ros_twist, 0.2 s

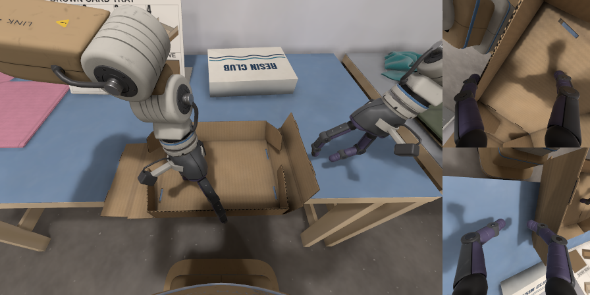R 367 -241 879, -1 41 -91, -2 91 41, 37, tips 0 -28 146, 0 26 147. L 291 42 834, -17 -16 -97, 75 62 -23, 126, tips 0 76 146, 0 -75 146. Base. Head 0 52. Camera 110 -2 1235, 61 0 -79, 0 -100 0

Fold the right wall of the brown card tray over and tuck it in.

right_twist: {linear: {x: 0.000, y: 0.000, z: 0.000}, angular: {x: 0.00, y: 0.00, z: 0.00}}
right_gripper: {position: 0.038}
right_thumb: {thumb_x: 0.000, thumb_y: 0.000, thumb_z: 0.000}
right_index: {index_x: 0.000, index_y: 0.000, index_z: 0.000}
left_twist: {linear: {x: 0.000, y: 0.000, z: 0.000}, angular: {x: 0.00, y: 0.00, z: 0.00}}
left_gripper: {position: 0.118}
left_thumb: {thumb_x: 0.000, thumb_y: 0.000, thumb_z: 0.000}
left_index: {index_x: 0.000, index_y: 0.005, index_z: 0.001}
cmd_vel: {linear: {x: 0.000, y: 0.000}, angular: {z: 0.00}}
head: {pan: 0.00, tilt: 0.00}
